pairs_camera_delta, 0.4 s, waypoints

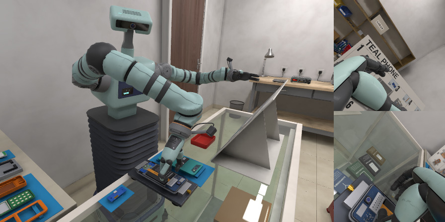R 12 183 502, -2 94 34, -61 26 -75, 24, tips 13 14 91, 13 65 92, 5 36 62. L 360 -165 819, -35 14 -93, -91 -30 29, 81, tips 13 10 103, 18 -89 104, 3 -89 105. Base. Camera 393, 2 -94 -34

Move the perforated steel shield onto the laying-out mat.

R: position x=+0 y=+21 z=+7 rotation rx=+0.0 ry=-0.1 rz=+0.0 grip=+1 thumb thumb_x=+0 thumb_y=+0 thumb_z=+0 index index_x=+0 index_y=+1 index_z=+0 middle middle_x=+0 middle_y=+0 middle_z=+0 | L: position x=+0 y=+0 z=+0 | base forward=+0 left=+0 turn_left=+0.0
